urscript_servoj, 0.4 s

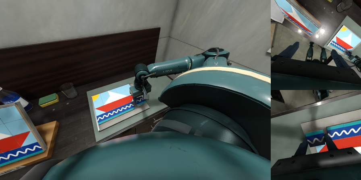R joints 55 81 -72 132 -105 82 -111, 310 -316 56, 1 -1 -100, 30 96 -1, 54. L joints 122 27 -94 82 -63 105 -122, 462 122 375, 0 0 -100, 1 -100 0, 110. Torso joints 442. Base. Head -45 46. Camera 87 -57 501, 49 -49 -72, -70 -71 0
servoj([0.9591, 1.4158, -1.2489, 2.3067, -1.8410, 1.4283, -1.9446]) # right
rq_move(130) # right
servoj([2.1310, 0.4746, -1.6329, 1.4237, -1.0963, 1.8357, -2.1374]) # left
rq_move(0) # left
set_torso([0.442])
set_base([0.000, 0.000, 0.0000])
set_head([-0.7792, 0.8025])

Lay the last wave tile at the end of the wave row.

servoj([0.9348, 1.4069, -1.2638, 2.2936, -1.8721, 1.4025, -1.9407]) # right
rq_move(151) # right
